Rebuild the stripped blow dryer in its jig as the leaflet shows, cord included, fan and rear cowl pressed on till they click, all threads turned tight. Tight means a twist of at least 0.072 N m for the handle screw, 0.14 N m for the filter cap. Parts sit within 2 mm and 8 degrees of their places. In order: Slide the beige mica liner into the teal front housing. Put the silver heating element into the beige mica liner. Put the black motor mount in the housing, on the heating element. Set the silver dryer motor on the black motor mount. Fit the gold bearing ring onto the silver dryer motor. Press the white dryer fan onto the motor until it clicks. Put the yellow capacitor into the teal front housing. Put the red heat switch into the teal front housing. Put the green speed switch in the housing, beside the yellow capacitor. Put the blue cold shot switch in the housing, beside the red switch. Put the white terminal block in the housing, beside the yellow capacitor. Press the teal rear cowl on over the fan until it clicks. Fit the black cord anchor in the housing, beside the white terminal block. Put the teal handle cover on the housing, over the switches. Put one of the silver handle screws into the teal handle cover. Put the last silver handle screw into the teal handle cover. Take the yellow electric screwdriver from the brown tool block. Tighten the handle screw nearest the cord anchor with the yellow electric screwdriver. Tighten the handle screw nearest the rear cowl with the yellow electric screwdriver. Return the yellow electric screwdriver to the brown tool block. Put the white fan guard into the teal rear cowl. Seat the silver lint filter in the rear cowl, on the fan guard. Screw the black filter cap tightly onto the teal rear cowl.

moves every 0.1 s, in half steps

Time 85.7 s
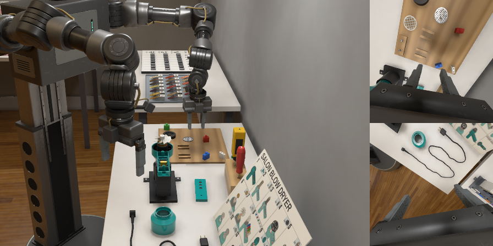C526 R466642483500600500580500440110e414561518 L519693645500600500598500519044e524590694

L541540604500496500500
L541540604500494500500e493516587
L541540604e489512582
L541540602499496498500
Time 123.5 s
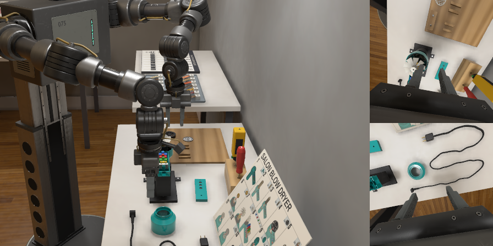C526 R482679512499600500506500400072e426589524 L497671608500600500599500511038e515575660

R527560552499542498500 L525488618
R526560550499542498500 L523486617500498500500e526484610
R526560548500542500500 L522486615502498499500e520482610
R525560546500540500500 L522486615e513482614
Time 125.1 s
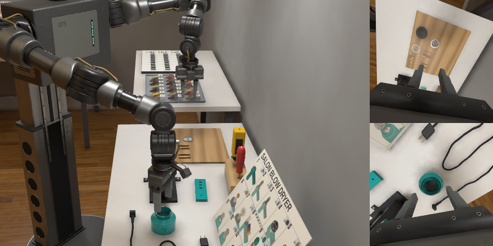C526 R490702527500600500464500407072e435608539 L510667668500600501599500515038e519574722

R500504500
R500520500
R500536500
R500544500
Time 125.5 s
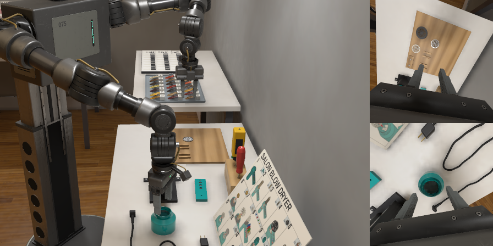C526 R489706527500600500464500407072e436611542 L510667668500600501599500515038e519574722

R501540502500500500500
R501528502
R502514499
hold
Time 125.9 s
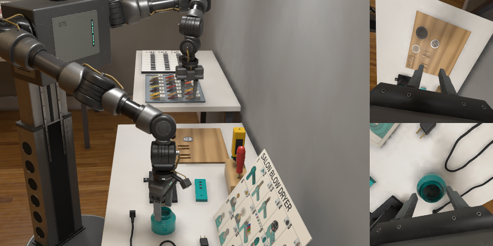C526 R490711527500600500464500407072e438616549 L510667668500600501599500515038e519574722

hold
hold
R500500500500500500460
R500500500500500500460
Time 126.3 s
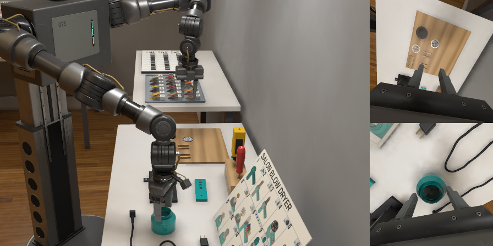C526 R490712527500600500464500407072e438616549 L510667668500600501599500515038e519574722

R500500500500500500460
R500500500500500500460
R498500501500500500460
R498500501500500500490
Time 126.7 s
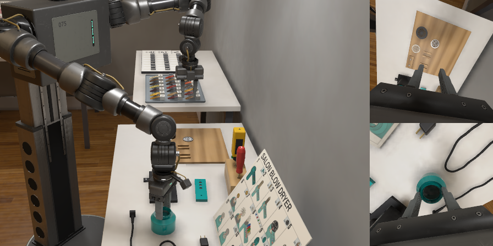C526 R490712527500600500464500407051e438616549 L510667668500600501599500515038e519574722

R500500500500500500490
R500500500500500500490
hold
hold
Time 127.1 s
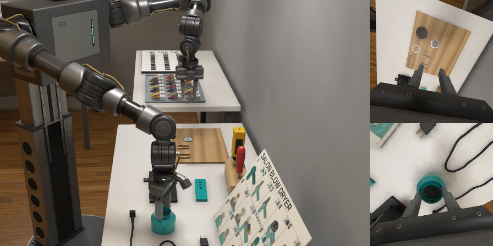C526 R490712527500600500464500407051e438616549 L510667668500600501599500515038e519574722

hold
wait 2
R498470501
R499436503500502500500
R499402504500504500500
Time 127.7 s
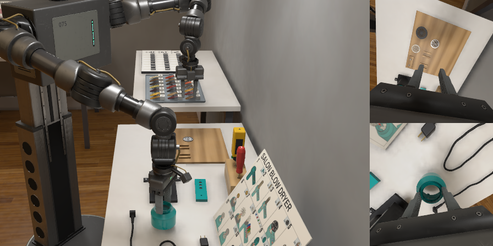C526 R490704527500600500463500407051e436612543 L510667668500600501599500515038e519574722

R496390514503506501500
R499386526502510499500e484416450
R498390537500514500500e490410465
R497398552501520502500e496406482
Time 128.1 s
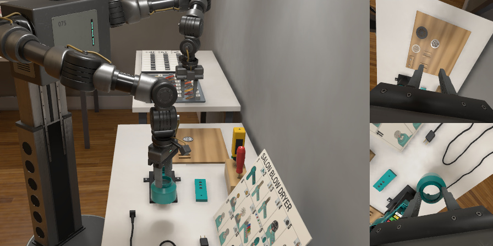C526 R490682533501600500456500410051e432595532 L510667668500600501599500515038e519573722

R495406563501526502500e499408496 Le501496502
R493416577501532502500e502412506
R493428587503536501500e505422515
R492450596503538501500e511442524
